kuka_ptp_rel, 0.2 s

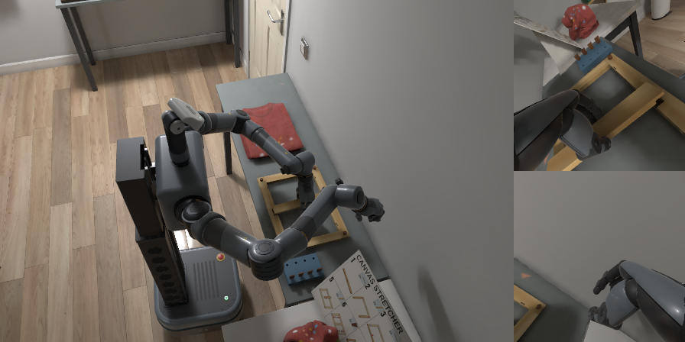R joints 101 76 -96 104 79 -53 52, 671 -229 308, 1 -1 -100, 100 7 0, 12, tips 17 27 123, 25 67 125, 6 44 75, -13 40 66. L joints 46 39 -56 102 69 -71 -23, 522 32 50, -2 21 -98, -10 97 21, 29, tips 17 -25 123, 26 -71 124, 6 -70 124, -15 -70 121. Torso joints 662. Base. Camera 133 -909 1575, 12 60 -79, 98 -18 2

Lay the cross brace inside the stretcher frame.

R: PTP_REL {A1 -0.03, A2 0.06, A3 0.00, A4 -0.02, A5 0.04, A6 0.06, A7 -0.08}
R: GRIP(11.8)
L: PTP_REL {A1 0.00, A2 -0.16, A3 -0.11, A4 -0.35, A5 -0.07, A6 0.13, A7 -0.18}
L: GRIP(14.7)
